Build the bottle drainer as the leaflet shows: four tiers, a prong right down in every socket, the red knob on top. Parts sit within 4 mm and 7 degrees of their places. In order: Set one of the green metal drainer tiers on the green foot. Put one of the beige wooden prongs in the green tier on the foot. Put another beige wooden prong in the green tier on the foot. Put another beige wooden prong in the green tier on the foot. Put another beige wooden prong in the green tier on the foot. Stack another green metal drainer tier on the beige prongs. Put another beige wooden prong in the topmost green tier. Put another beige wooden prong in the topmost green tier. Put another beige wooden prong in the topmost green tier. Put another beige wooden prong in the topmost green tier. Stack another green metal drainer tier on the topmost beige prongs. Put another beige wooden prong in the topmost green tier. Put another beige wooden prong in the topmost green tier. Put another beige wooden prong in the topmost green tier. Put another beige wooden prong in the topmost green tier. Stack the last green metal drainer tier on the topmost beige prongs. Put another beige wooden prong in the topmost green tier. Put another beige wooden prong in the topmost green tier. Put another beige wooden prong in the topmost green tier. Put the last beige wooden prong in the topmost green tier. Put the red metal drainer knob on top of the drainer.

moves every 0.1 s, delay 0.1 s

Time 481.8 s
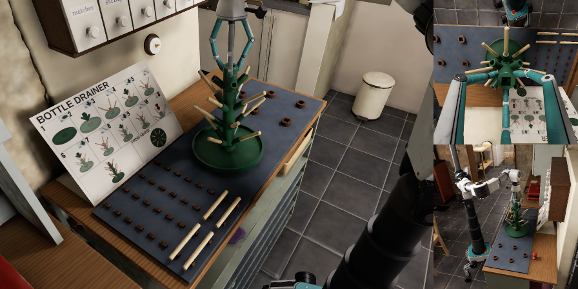C543 R504604442500600499412499453034t500476699i522512699m481511699e585529487

hold
R502499498t500511497i485491495m514491495
Rt500501500i499499500m501499500
Rt500499500i501500500m499500500
R501499499t500499500i501501500m499501500
Rt500498500i501501500m499501500
Rt500498500i502501500m498501500
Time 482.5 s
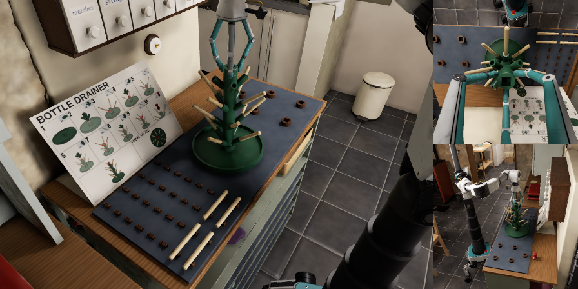C543 R504604442500600499412499453039t500474699i524514699m479513699e585529487

Rt500494500i504502500m494503500
R501499498m494503500
hold
hold
R501495498t500500501
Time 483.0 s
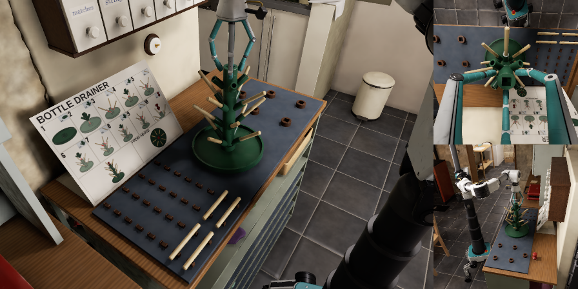C543 R504604442500600499412499453051t500468699i528516700m472516700e585529487

R501488497500501500500
R499478493500503501500
R496469484500506500500e495484495
R492463470501510500500
R486463454501516500500
